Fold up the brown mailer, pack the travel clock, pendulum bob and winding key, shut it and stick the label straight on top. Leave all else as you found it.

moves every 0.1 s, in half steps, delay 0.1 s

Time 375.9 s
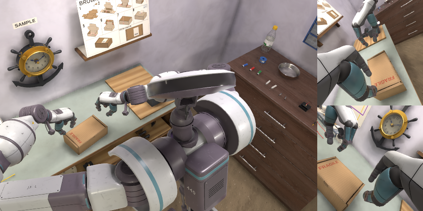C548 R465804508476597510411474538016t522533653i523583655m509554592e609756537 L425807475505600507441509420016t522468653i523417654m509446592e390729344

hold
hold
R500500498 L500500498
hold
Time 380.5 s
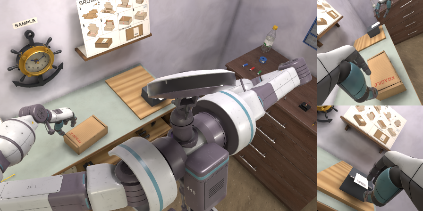C548 R556812547461577550451437560030t521533653i529583655m506583654e680716505 L425806475505600507441509420024t521473653i522411654m509445593e390729344

R471530510530500524500
R471518520515500513500
R470508530
R474506528e479516515
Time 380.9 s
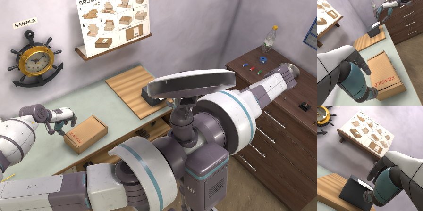C548 R549817550449558564464418545030t521533653i529583655m506583654e673732511 L425806475505600507441509420024t521473653i522411654m509445593e390729344

R485502519
R493500510
hold
hold
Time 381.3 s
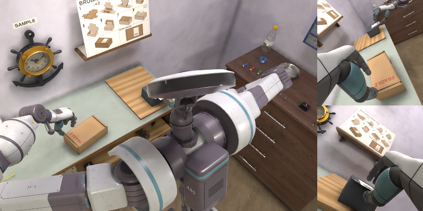C548 R546817554449557564464418545030t521533653i529583655m506583654e670734513 L425806475505600507441509420024t521473653i522411654m509445593e390729344

R500500500502500500500i500499500m500499500
R500500500t500504500i500496500m500496500
Ri500495500
Rt500504500i500495500m500495500
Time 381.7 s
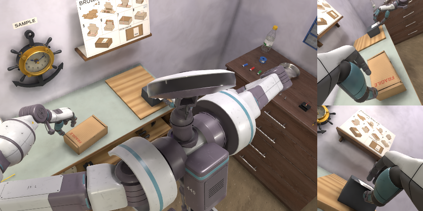C548 R546817554449557564464418544028t521533653i529582655m506582654e670735513 L425806475505600507441509420024t521473653i522411654m509445593e390729344

Rt500504500i500495500m500495500
Ri500495500m500495500
Rt500503500i500495500m500495500
Rt500503500i500495500m500495500
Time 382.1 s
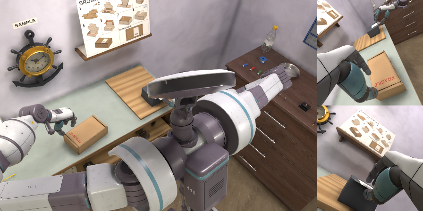C548 R546817554449557564464418544017t522539653i529576655m506576654e670734513 L425806475505600507441509420024t521473653i522411654m509445593e390729344

Rt500504500i500495500m500495500
Rt500504500i500494500m500495500
Rt500504500i500494500m500495500
Rt500504500i500495500m500495500
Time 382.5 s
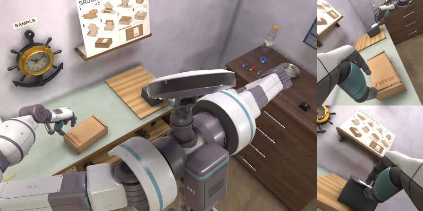C548 R546817554449557564464418544006t522543653i529570655m506570654e670734513 L425806475505600507441509420024t521473653i522411654m509445593e390729344

Rt500504500
Rt500501500m500500499
Rt500504499i500495498m500499499
Rt500507497i500493497m500498498
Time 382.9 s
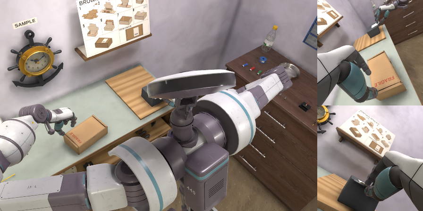C548 R546817554449557564464418544001t522545653i529567655m506567655e670734513 L425806475505600507441509420024t521473653i522411654m509445593e390729344

Rt501508497i500493497m500497499
Rt501508497i500492497m500496499
hold
hold
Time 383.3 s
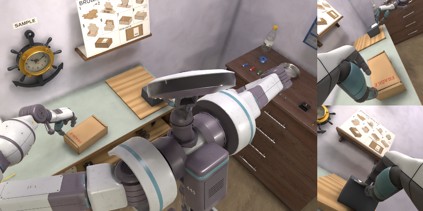C548 R546817554449557564464418544000t522547652i530566655m506566654e670734513 L425806475505600507441509420024t521473653i522411654m509445593e390729344

R500488498498500500500 L500500502498500500500
R502472494 L502500504496500500500
R505454490498500500500 L502500506494500498500
R503440486t500506499 L504502504494500498500
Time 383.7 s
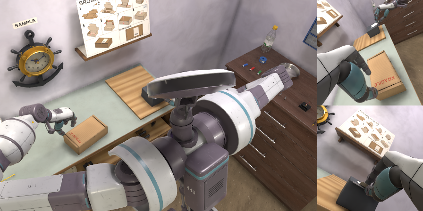C548 R546815554449557564464418545000t522548652i530564654m505565654e671733512 L425807476506600506441508420024t521473653i522411654m509445593e390729345

R482440475498498500500 L504502506494500498500
R454452461500496502500t500503499i500497499m501499499 L504502506492500497500
R425474449500496502500 L501502508490500497500
R406494442502494502500 L501502510490502499500
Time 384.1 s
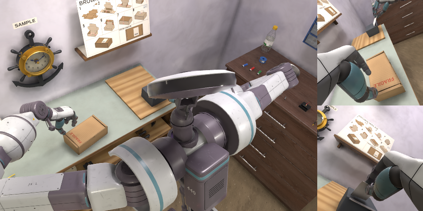C548 R542803549448558563464418545000t522548652i530564654m506565654e673728511 L426807476507600501441505420024t521473653i522411654m509445593e390729348

R398502437502494502500m500498499e434578536 L501502510490502497500
R396502435502494504500e426580535 L503502510490500497500
R396500435500494504500e420582531 L503502510490500497500
R398502435500494502500e416582525 L503502510490502497500
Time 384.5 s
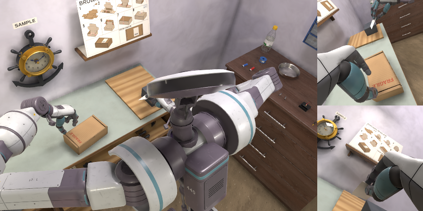C548 R521802536445556562464417543000t522547652i530564654m506565654e660744518 L426807478509599494440500420024t521473653i522411654m509445593e389730354

R398504435500494502500e410582520 L505506508488502497500
R396500437502494502500e407580516 L503502512488500497500
R398502437502494502500e401578510 L503502510490500497500
R398504435500494502500e397574505 L503504510490500497500
